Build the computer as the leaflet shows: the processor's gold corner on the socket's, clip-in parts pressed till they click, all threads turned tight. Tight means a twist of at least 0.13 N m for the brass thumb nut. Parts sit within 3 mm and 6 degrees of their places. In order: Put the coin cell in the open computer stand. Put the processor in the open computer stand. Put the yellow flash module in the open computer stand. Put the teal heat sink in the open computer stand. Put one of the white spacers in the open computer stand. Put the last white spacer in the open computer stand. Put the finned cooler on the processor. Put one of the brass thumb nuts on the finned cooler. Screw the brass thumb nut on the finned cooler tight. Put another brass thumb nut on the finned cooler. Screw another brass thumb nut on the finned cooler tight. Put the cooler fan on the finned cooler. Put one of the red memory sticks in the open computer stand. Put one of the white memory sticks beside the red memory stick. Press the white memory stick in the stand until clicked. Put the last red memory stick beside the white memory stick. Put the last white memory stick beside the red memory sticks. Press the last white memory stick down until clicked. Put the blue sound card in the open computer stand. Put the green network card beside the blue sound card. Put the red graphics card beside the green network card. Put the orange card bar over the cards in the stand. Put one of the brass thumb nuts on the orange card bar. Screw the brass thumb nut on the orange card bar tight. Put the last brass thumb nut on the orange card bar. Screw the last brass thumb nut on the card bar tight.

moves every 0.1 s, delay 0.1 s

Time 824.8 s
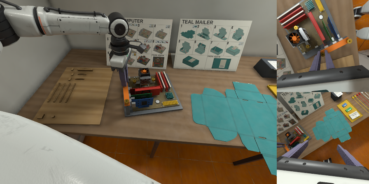C550 R580538277515591540570519431128e625511212 L484606351500600500459501409018e415527322

L499500500500558500500e499503500
L499500500500557500500
L499500500500557500500e500500500
L499500501500558500500
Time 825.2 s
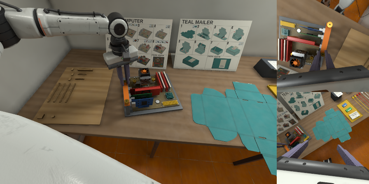C550 R580538277515591540570519431128e625511212 L484606351501600500404501472018e415528322

L499500501500558500500
L499500501500554500500e500500500
L500500500500535500500
L500500500500514500500
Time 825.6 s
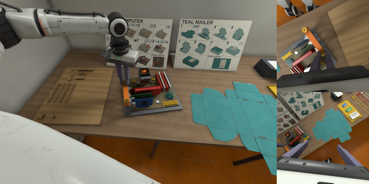C550 R580538277515591540570519431128e625511212 L484606351500600499409501541019e415528322

hold
hold
L499500500500501500510
hold
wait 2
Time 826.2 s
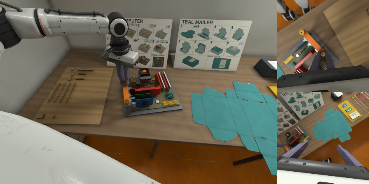C550 R580538277515591540570519431128e625511212 L484606351500600499410501544021e415528322

hold
hold
L501497500
L501486500
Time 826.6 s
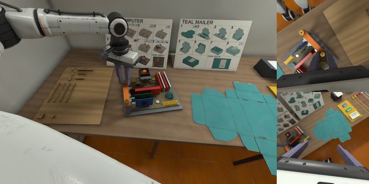C550 R580538277515591540570519431128e625511212 L483606351500600499410501544029e415528322

L500472500500500500531
L500459500
L500451500
L500449500e502480497
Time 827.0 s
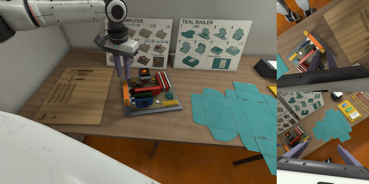C550 R580538277515591540570519431128e625511212 L484590351501600499410501544029e414523321

L500451500e504479497
L501460500e505484498
L500472500e504488498
L500486500
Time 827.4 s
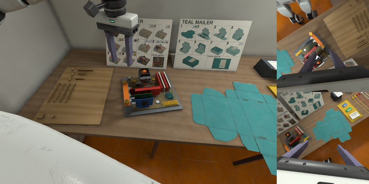C550 R580538277515591540570519431128e625511212 L484572351500600499410501544060e416515320

L500496500
hold
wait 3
L500501500
hold
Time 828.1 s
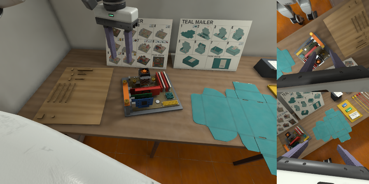C550 R580538277515591540570519431128e625511212 L484571351500600499410501544060e416515320

hold
hold
hold
hold
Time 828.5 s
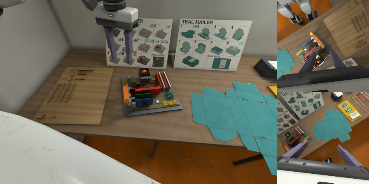C550 R580538277515591540570519431128e625511212 L484571351500600499410501544060e416515320

hold
hold
hold
hold
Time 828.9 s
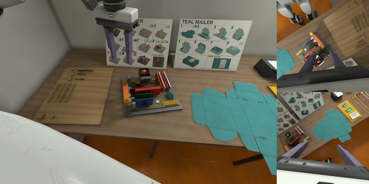C550 R580538277515591540570519431128e625511212 L484571351500600499410501544060e416515320

done
